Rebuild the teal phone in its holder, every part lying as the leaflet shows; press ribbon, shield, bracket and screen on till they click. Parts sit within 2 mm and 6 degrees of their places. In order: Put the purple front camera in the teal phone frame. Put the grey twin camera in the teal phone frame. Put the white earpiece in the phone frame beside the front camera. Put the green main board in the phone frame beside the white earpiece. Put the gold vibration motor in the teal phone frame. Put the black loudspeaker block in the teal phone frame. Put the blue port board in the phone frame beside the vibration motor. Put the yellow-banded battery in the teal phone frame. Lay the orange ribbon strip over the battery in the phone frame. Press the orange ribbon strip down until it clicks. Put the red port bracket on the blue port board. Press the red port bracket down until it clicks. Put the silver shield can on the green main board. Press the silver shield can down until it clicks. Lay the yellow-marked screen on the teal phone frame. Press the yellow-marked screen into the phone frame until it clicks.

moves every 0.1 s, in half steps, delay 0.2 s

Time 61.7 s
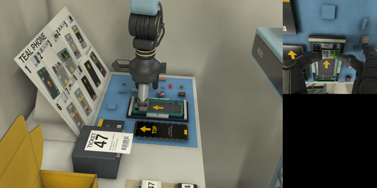C534 R508649460500600502509498600041t500467658i530601673m500531661r470605672e512467434

hold
hold
Rr500503498
hold
hold
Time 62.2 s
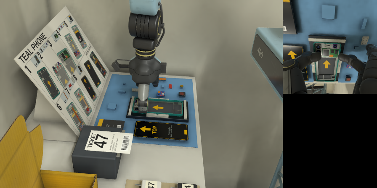C534 R508649460500600502509498600046t500464658i530610668m500533660r470613667e512467434

hold
R503490503502504501500t500502500i500514489m500496500r500511490
R510482509502510501500t500505500m500493500
R530484527502524501500t500509500i500512491m500489500
R550494543502542501500t500511500m500488500
R566500561502554499500t500512500m500489500
R571500564502560499500t500510500m500495500e509506540
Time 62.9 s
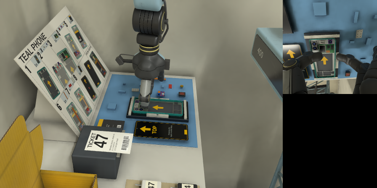C534 R512647464500600504522496598033t500470658i530624657m500526661r470619662e514465434

R573500565502562499500t500498499m500497498r500506495
R572500567502562499500t500502496i500497503m500489494r500503497
R571500564503560497500t500498500i500500499m500499500r500505495
R564500558503554497500t500504500i500500499
R553498546503544497500t500501501i500501499m500501502r500503498
